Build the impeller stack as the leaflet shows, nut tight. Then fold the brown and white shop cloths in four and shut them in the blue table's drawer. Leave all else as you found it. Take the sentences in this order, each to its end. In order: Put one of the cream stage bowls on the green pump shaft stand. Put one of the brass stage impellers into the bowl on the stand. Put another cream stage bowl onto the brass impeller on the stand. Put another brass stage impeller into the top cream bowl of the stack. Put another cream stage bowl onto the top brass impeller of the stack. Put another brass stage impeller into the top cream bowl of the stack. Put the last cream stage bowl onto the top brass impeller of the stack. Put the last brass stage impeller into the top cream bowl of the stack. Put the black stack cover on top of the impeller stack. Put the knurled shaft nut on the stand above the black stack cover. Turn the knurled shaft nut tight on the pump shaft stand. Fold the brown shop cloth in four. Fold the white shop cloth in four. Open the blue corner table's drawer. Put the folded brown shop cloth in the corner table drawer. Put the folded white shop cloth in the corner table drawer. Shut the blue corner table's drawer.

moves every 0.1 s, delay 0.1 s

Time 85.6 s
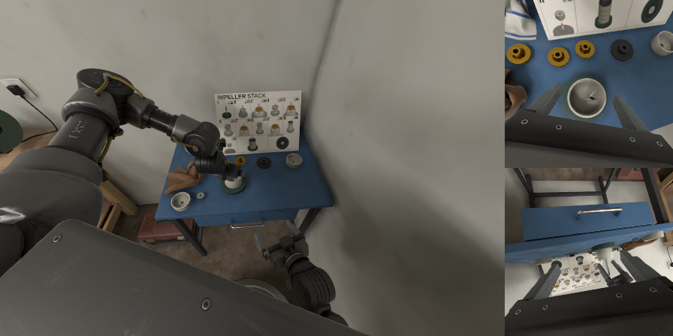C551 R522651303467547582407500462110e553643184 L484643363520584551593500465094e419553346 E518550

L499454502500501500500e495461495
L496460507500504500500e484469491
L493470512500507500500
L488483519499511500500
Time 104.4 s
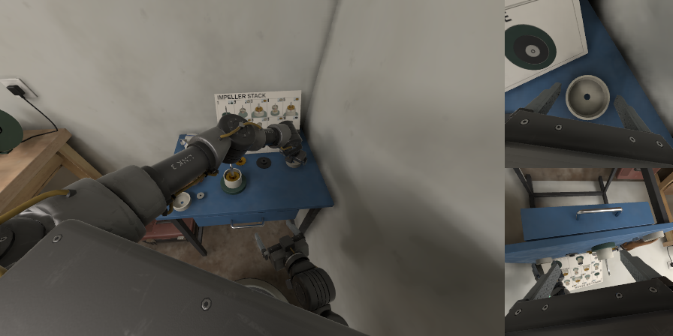C551 R522650303467547582407500462110e552643184 L559662396531584544581500441098e491575334 E518550

L500506500
L500504500
hold
hold
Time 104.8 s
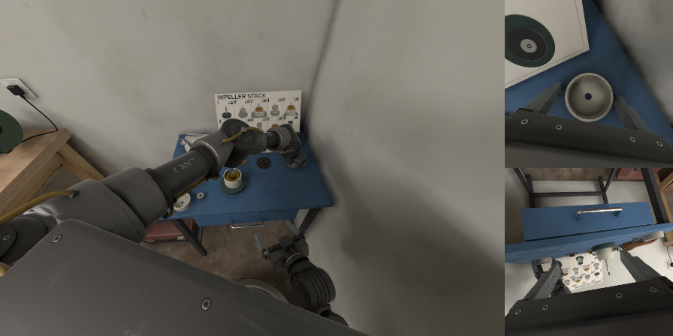C551 R522650303467547582407500462110e552643184 L559664396531584544581500441098e492578332 E518550

L500500500
hold
hold
L500500500500500500494
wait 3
L500500500500500500494
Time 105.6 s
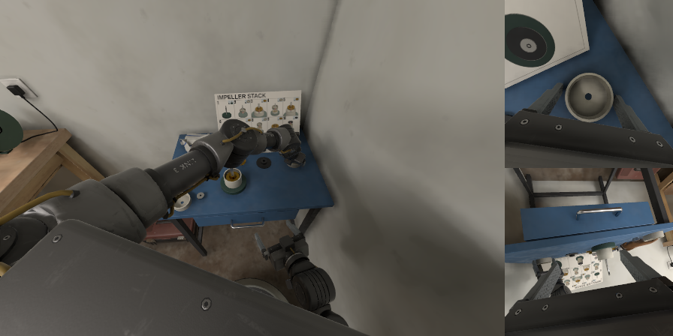C551 R522650303467547582407500462110e553643184 L559664396531584544581500441092e492578332 E518550

hold
L500500499500500500494
hold
L500499500500500500494
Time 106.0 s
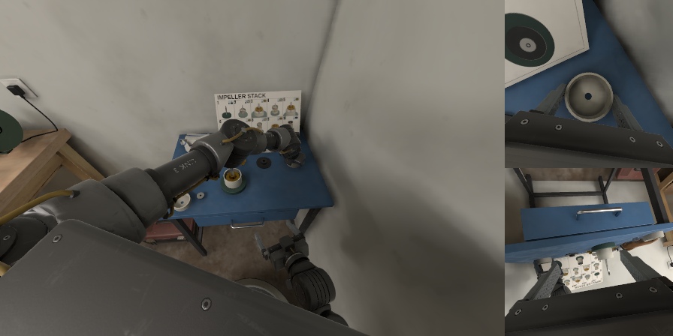C551 R522650303467547582407500462110e552643184 L559665396531584544581500441080e492578332 E518550

hold
L500500500500500500494
L500500500
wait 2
L500497500
L500494500
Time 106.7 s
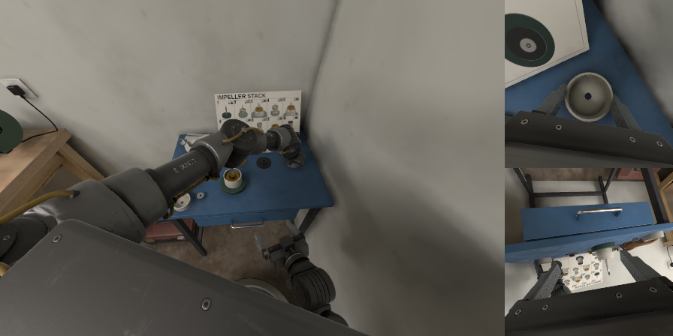C551 R522650303467547582407500462110e552643184 L559664396531584544581500441076e492578332 E518550

L497488499
L492484496
L484477493500499500500
L477472490499498500500e465466522
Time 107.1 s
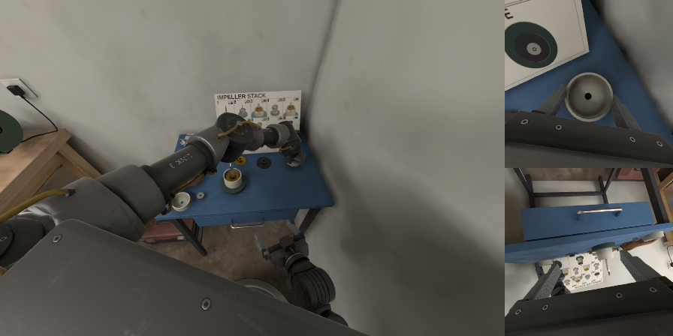C551 R522651303467547582407500462110e552643184 L557660396531584544581501442076e488574335 E518550

L470468486499498500500
L465467484499497500500
L462466482500497500500
L461466483500497500500
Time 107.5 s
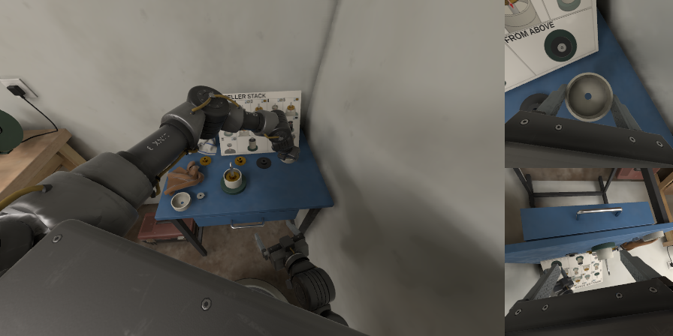C551 R522651303467547582407500462110e553643184 L547649391530584545583500444076e473561344 E518550

L461467483499497500500
L462467483499497500500
L462468482499497501500
L462470482500496501500e468473500
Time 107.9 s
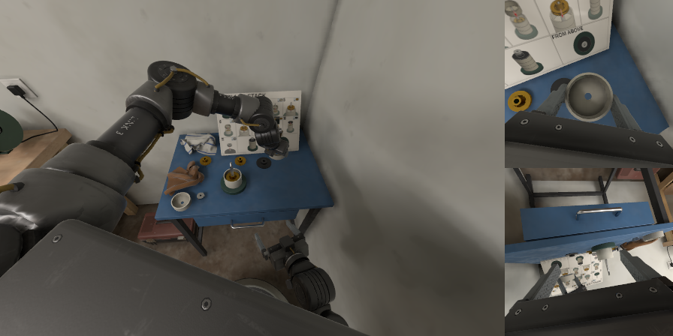C551 R522651303467547582407500462110e553643184 L531635384529584546585500448076e456549348 E518550

L462476483500496501500e469475498
L461481483500496501500
L460489483499496501500
L461494483499495500500
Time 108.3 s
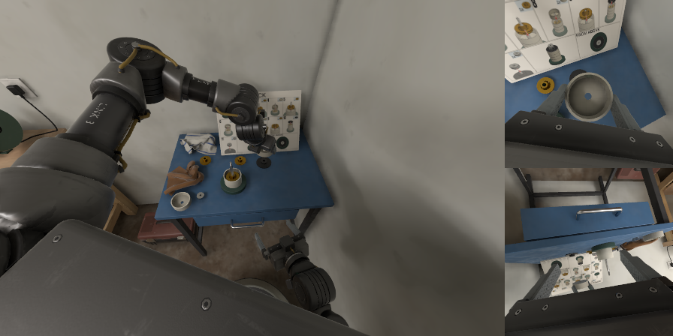C551 R522650303467547582407500462110e552643184 L516624377526584548588500452076e443539348 E518550

L461498483499495500500
L461500482499495500500
L461501482500495501500
L463501483500495501500
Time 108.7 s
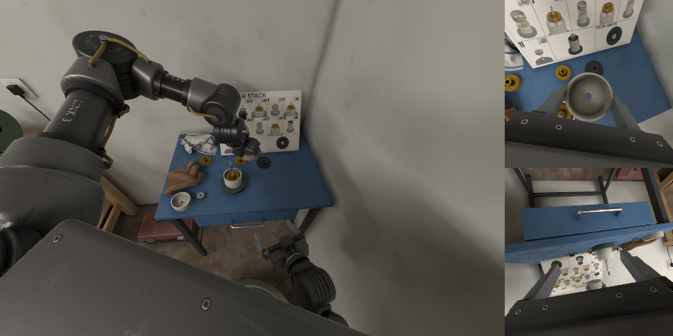C551 R522650303467547582407500462110e553643184 L501623370523584549590500457076e430537346 E518550

L467501485500496501500e479495495
L472502488500497500500e482497495
L480504491500498500500
L488505494500498500500
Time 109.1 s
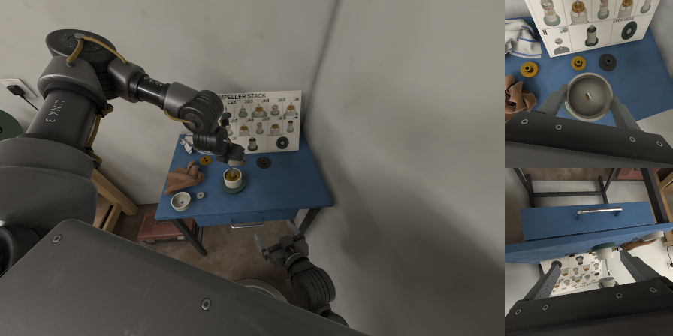C551 R522650303467547582407500462110e553643184 L487623364520584551593500463076e421536344 E518550

L495504497
hold
L500501500
hold
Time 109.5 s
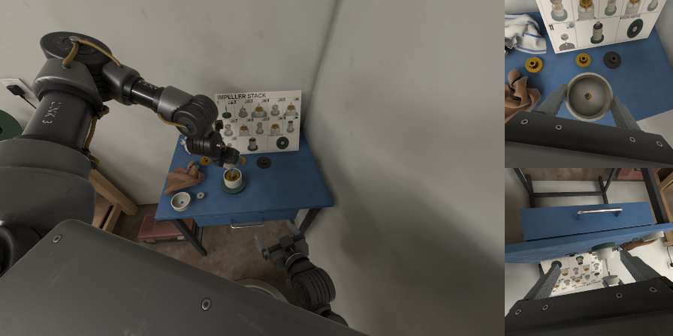C551 R522650303467547582407500462110e553643184 L484625362519584551593500464076e419537344 E518550

hold
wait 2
L500501500
L500502500
L500503501
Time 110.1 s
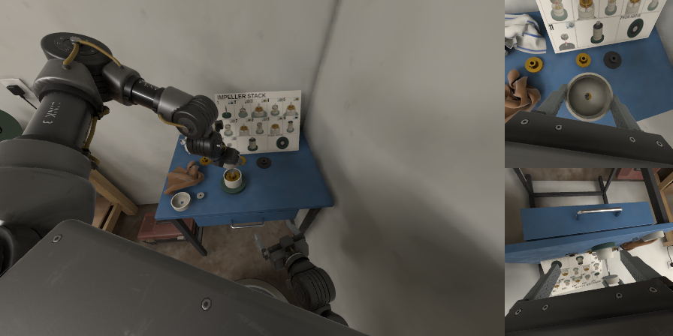C551 R522650303467547582407500462110e552643184 L484625362519584551593500464076e419537344 E518550

L500504501
L499505500
L499506500
L500506500
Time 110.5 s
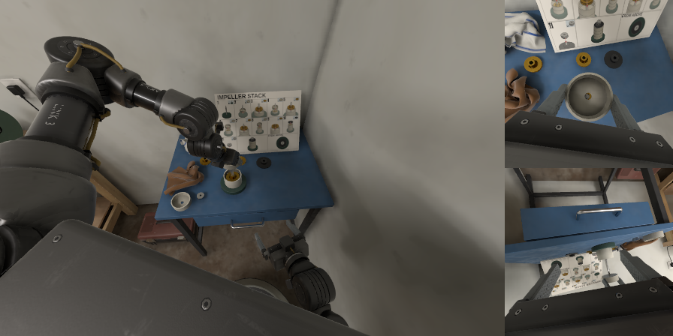C551 R522650303467547582407500462110e552643184 L484627363519584551593500464076e419539344 E518550

L500506500
L500506499
L500506500
L500505500
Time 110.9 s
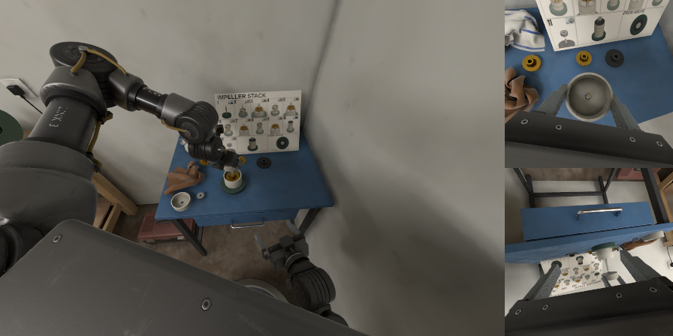C551 R522650303467547582407500462110e552643184 L484630362519584551593500464076e419541345 E518550

L500505500
L500506499
L500506500
L500506500
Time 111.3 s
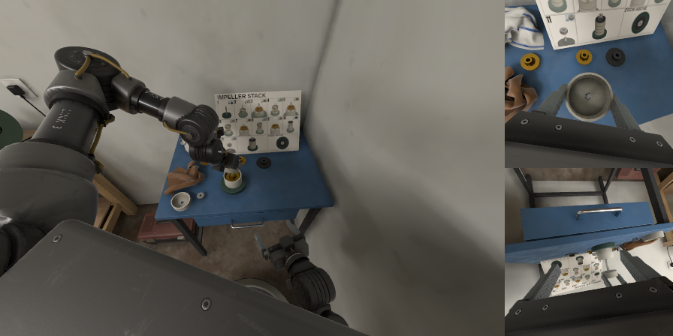C551 R522650303467547582407500462110e553643184 L484632362519584551593500464076e419543345 E518550

L500506500
L500506499
L500506500
L500506500
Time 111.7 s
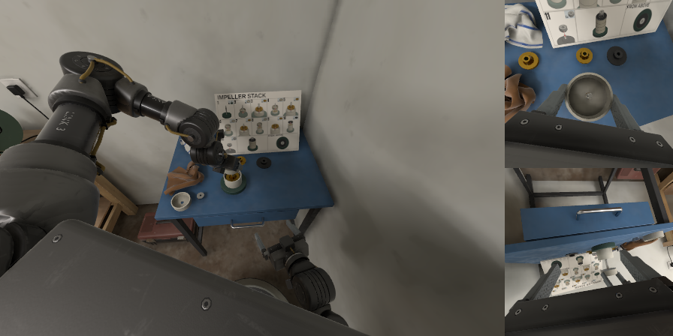C551 R522650303467547582407500462110e553643184 L484634362519584551593500464076e419545345 E518550

L500506500
L500505500
L500506500
L500506500
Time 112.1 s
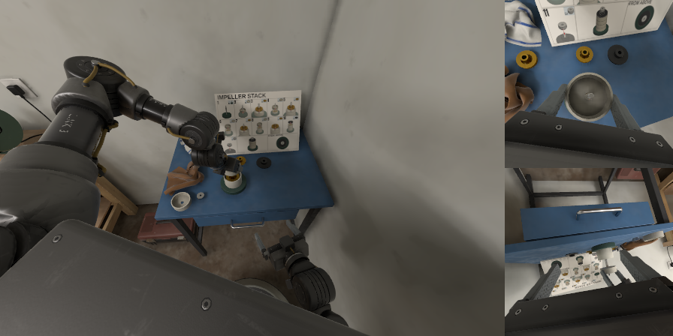C551 R522650303467547582407500462110e553643184 L484637363519584551593500464076e419547345 E518550

L500506500
L500505500
L500506500
L500506500
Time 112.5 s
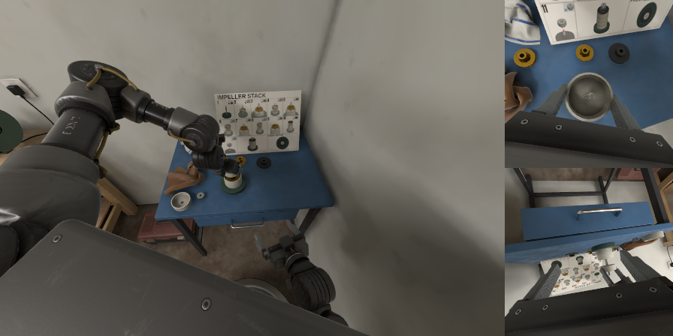C551 R522650303467547582407500462110e552643184 L484639363519584551593500464076e419549345 E518550

L500506499
L500506499
L500506500
L500506500
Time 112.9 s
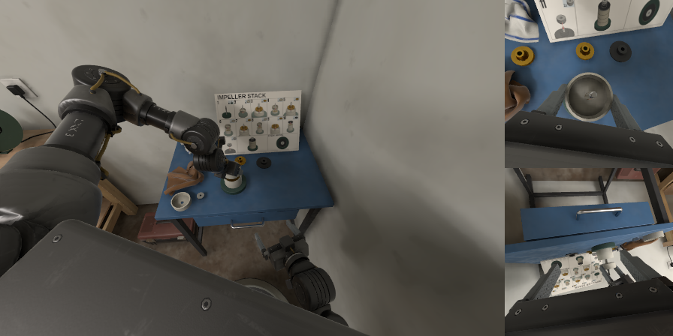C551 R522650303467547582407500462110e553643184 L484642362519584551593500464076e419551346 E518550

L500505500
L500506500
L500506500
L500506500
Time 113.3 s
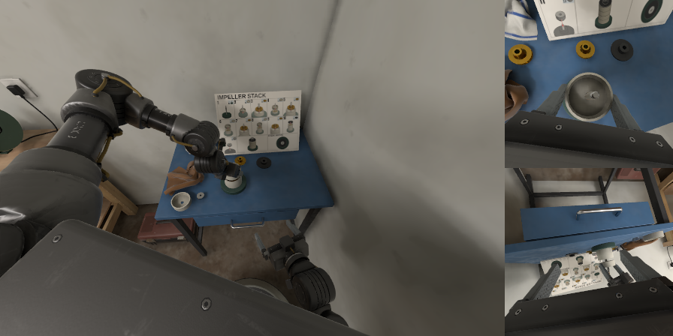C551 R522650303467547582407500462110e553643184 L483644363519584551593500464076e418553345 E518550

L500505500e502500501
L500506500e502501500
L500506500
L500506499
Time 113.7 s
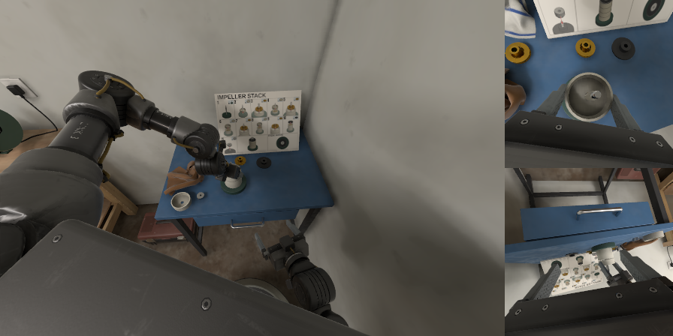C551 R522650303467547582407500462110e552643184 L483646363519584551593500464076e419554346 E518550

L500504499
L500500500
hold
hold
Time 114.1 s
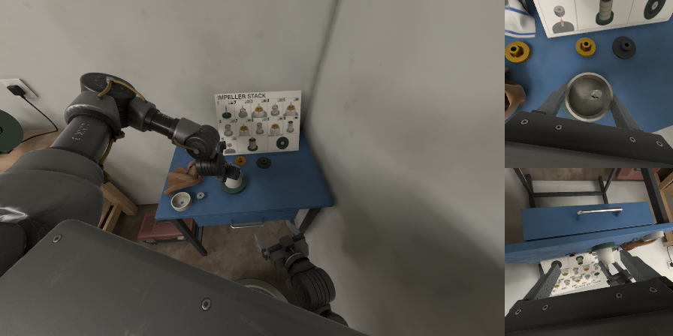C551 R522651303467547582407500462110e553643184 L483647363519584551593500464076e419555346 E518550

hold
hold
hold
L500500500500500500518
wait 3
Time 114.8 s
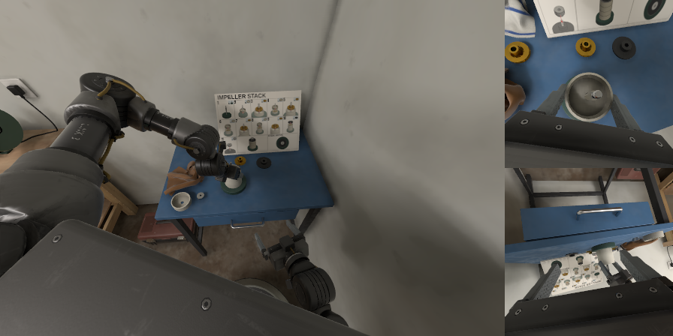C551 R522650303467547582407500462110e553643184 L483647363519584551593500464083e419555346 E518550

hold
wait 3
L500497499
L500493499
L501485500
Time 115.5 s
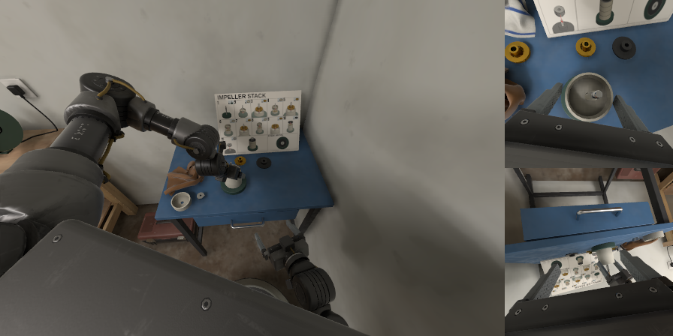C551 R522651303467547582407500462110e553643184 L483647362519584551593500464094e419555346 E518550

L501478500
L501468500
L500461501
L500459503499502500500
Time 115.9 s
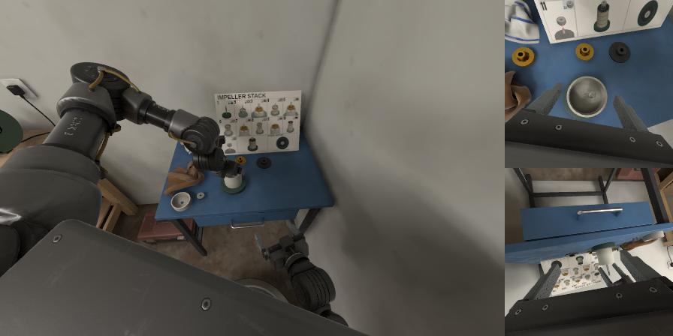C551 R522651303467547582407500462110e553643184 L484638362520584551593500464094e419549345 E518550

L500463506499505501500e490471493
L500473512500509501500e481482491
L501484517500512500500
L501494521500515500500
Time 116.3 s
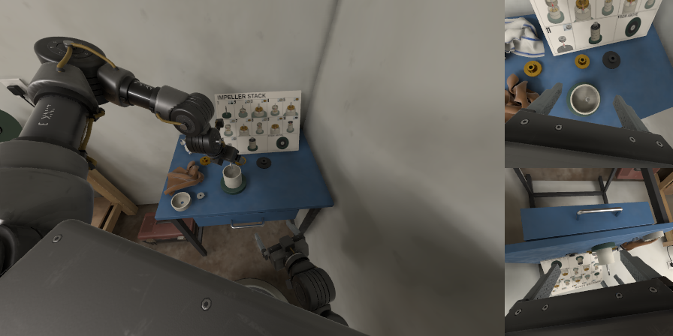C551 R522651303467547582407500462110e553643184 L484624365522584549591501458094e414538343 E518550

L501500523500518499500
L501503524500519499500
L501503525500519499500
L501503525500519500500
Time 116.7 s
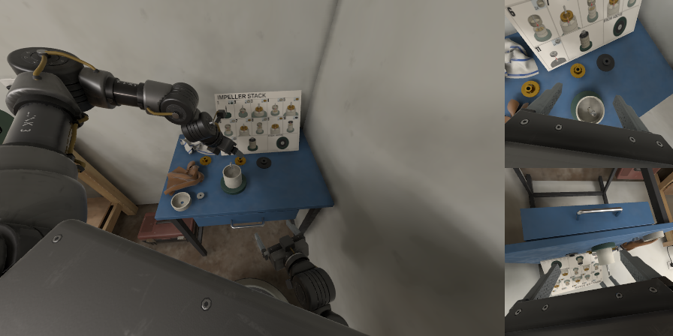C551 R522650303467547582407500462110e553643184 L484623373533584542579500439094e404542339 E518550

L500504524500519500500
L501504523500519500500
L501505523500518499500
L503511523501517499500
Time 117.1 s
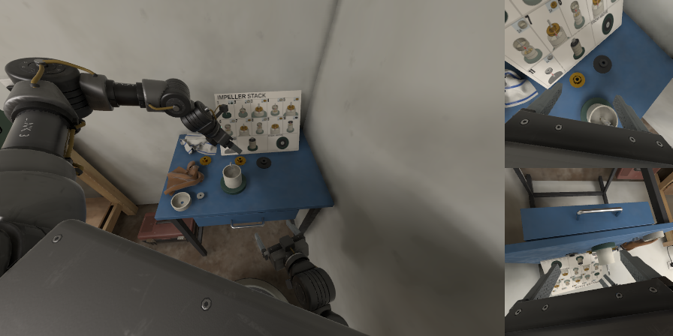C551 R522650303467547582407500462110e553643184 L485625383543585532560500420094e401545338 E518550

L505520521500516499500
L508530519500515500500e522514511
L510537517500513500500e526518512
L511539514501511500500
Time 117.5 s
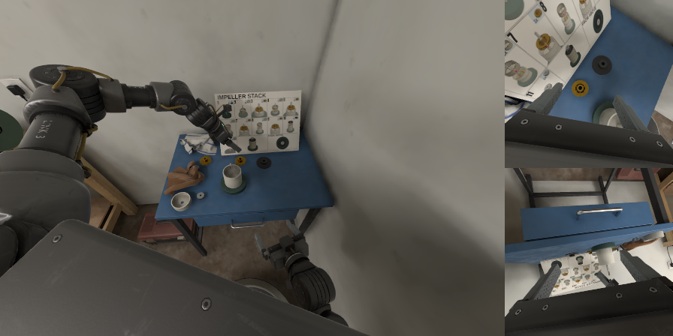C551 R522650303467547582407500462110e553643184 L486632392550584521540499408094e407549341 E518550

L509535511501509500500
L506526508500506500500
L504517505500504500500
L503508502
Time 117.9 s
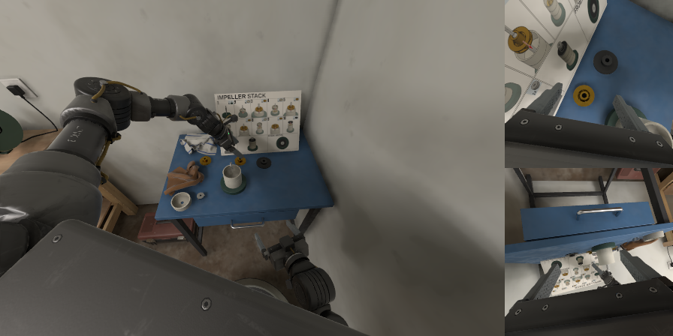C551 R522651303467547582407500462110e552643183 L490646397552584514527499404094e416558345 E518550

hold
hold
hold
hold
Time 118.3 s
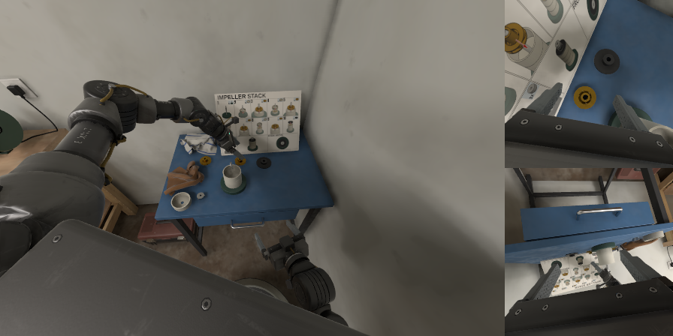C551 R522651303467547582407500462110e553643184 L491648397552584514526500403094e418559345 E518550

L500502500500500500494
L500504500
L500507500
L500510500500500500494
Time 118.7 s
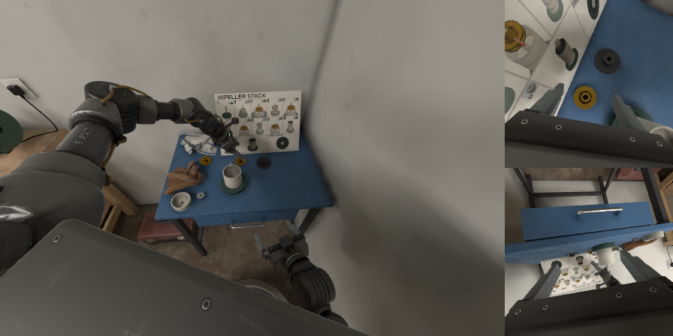C551 R522651303467547582407500462110e553643184 L491649397552584514526500403088e418560345 E518550

L499514499
L499516499500500500494
L499516499
L500515500500500500494
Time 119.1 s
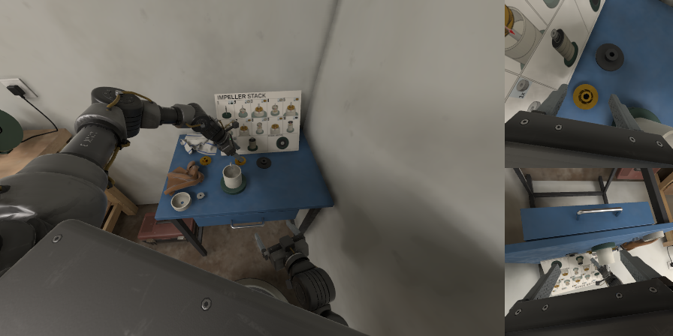C551 R522651303467547582407500462110e553643184 L491655397552584513526499403076e419563345 E518550

L500513500
L500512500500500500494
L500509500
L500508500500499500494
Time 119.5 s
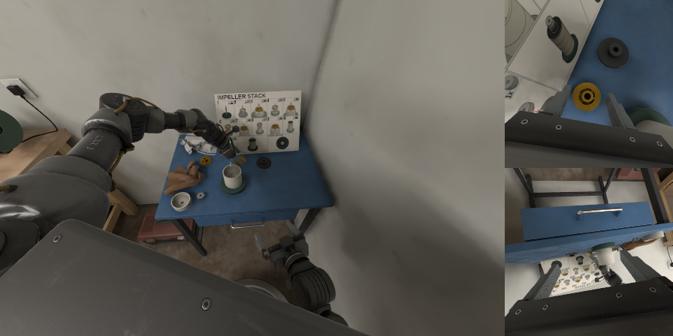C551 R522651303467547582407500462110e553643184 L490660397552584513526499403064e421567345 E518550

L500507499
L500505500501500500494
L500504500
L500502500500500500494
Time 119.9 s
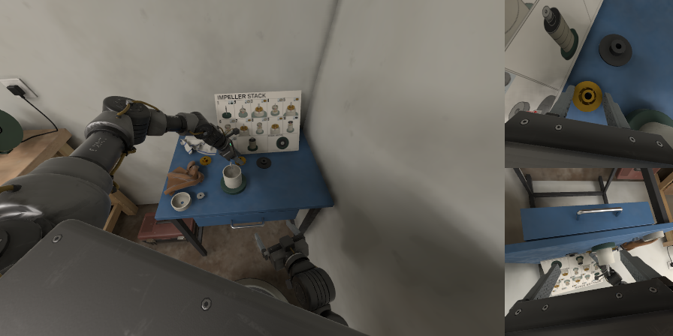C551 R522651303467547582407500462110e553643184 L490662397552584514526500403052e421569345 E518550

hold
L500500500500500500494
hold
L500500500500500500496
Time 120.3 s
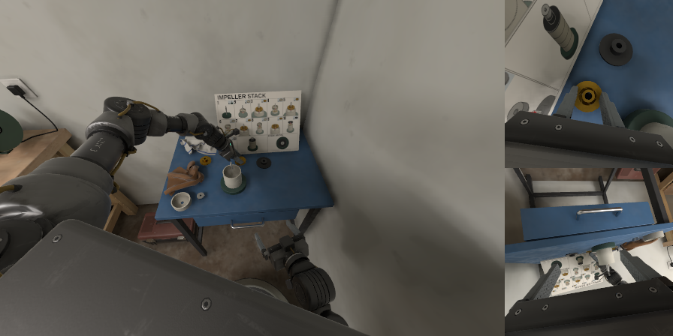C551 R522651303467547582407500462110e553643184 L490663397552584514526500403040e422569345 E518550

hold
L500500500500500500494
hold
L500500500500500500494
